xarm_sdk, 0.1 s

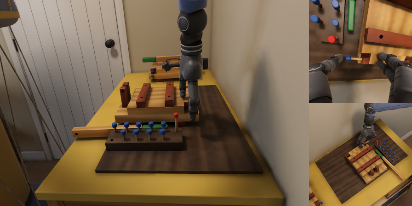R 808 -369 109, 3 20 -98, 17 96 21, 102, tips 0 -63 177, 15 62 178, -15 62 178. Base. Camera 605 -980 394, 12 91 -40, 98 -17 -8
arm.set_servo_cartesian([807.9, -369.0, 109.0, 168.2, 0.0, 170.2])
arm.set_gripper_position(570)
arm.move_thumb(0.0, -62.9, 176.9)
arm.move_index(15.2, 61.5, 178.3)
arm.move_middle(-15.2, 62.0, 178.4)
base.move(0.0, 0.0, 0.0)

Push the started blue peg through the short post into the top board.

arm.set_servo_cartesian([809.4, -362.0, 104.7, 170.6, 0.1, 169.5])
arm.set_gripper_position(574)
arm.move_thumb(0.0, -63.0, 176.9)
arm.move_index(15.2, 61.4, 178.7)
arm.move_middle(-15.2, 61.9, 178.5)
base.move(-0.1, 0.0, 0.0)
